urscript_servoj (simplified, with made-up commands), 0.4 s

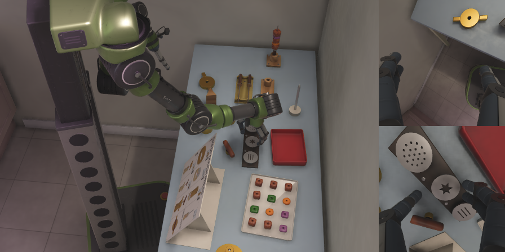R joints -18 24 50 -144 90 -117, 517 -10 806, 1 -1 -100, 64 -77 2, 68, tips 0 -43 146, 12 42 147, -12 42 146. L joints 71 -33 133 29 -113 22, 229 384 965, 38 30 -88, 8 -95 -29, 126, tips 0 75 145, 12 -74 147, -12 -74 147. Torso joints 750. Base. Camera 89 -1247 2409, 9 64 -76, 98 -18 -3
right: servoj([-0.3211, 0.4164, 0.8666, -2.5155, 1.5705, -2.0432])
right: rq_move(118)
right: set_thumb([0.000, -0.043, 0.146])
right: set_index([0.012, 0.042, 0.147])
right: set_middle([-0.012, 0.042, 0.146])
left: servoj([1.2309, -0.5711, 2.3251, 0.5125, -1.9768, 0.3770])
left: rq_move(0)
left: set_thumb([0.000, 0.075, 0.145])
left: set_index([0.012, -0.074, 0.147])
left: set_middle([-0.012, -0.074, 0.147])
set_torso([0.750])
set_base([0.000, 0.000, 0.0000])

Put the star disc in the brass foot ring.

right: servoj([-0.3100, 0.4710, 0.7155, -2.5281, 1.5179, -2.1342])
right: rq_move(116)
right: set_thumb([0.000, -0.044, 0.146])
right: set_middle([-0.012, 0.043, 0.146])
left: servoj([1.2330, -0.5717, 2.3256, 0.5122, -1.9775, 0.3751])
